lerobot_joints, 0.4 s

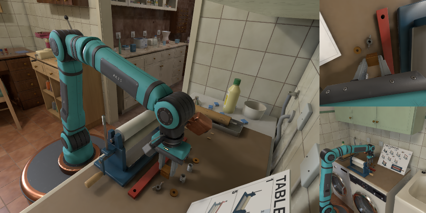R joints 34 10 93 0 77 -94, 641 -385 66, 0 0 -100, -87 49 0, 32. Base. Camera 626 -764 510, -6 87 -49, 99 10 7
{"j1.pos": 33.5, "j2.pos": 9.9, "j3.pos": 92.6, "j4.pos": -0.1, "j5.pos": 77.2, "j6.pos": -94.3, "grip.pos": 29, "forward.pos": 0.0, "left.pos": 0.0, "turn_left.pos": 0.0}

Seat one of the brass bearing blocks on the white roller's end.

{"j1.pos": 35.1, "j2.pos": 5.7, "j3.pos": 86.9, "j4.pos": -0.1, "j5.pos": 87.2, "j6.pos": -95.9, "grip.pos": 0, "forward.pos": 0.1, "left.pos": 0.1, "turn_left.pos": 0.0}
